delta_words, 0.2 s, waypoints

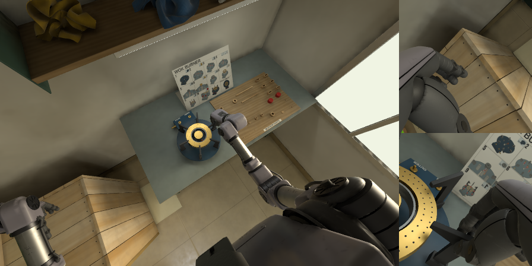R 91 802 378, -6 100 5, -58 -7 81, 2, tips 15 37 124, 21 54 125, 5 54 126, -12 43 55, -28 40 51. L -577 651 -118, 10 81 -57, 56 -52 -65, 96, tips 15 12 123, 26 -105 124, 5 -106 125, -16 -106 122, -40 -102 103. Base. Camera 943, 0 93 36, 100 0 0

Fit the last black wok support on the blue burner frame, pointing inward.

R down 4 close 2t504528487i499483492m500485492r500500500l500499501 L right 0
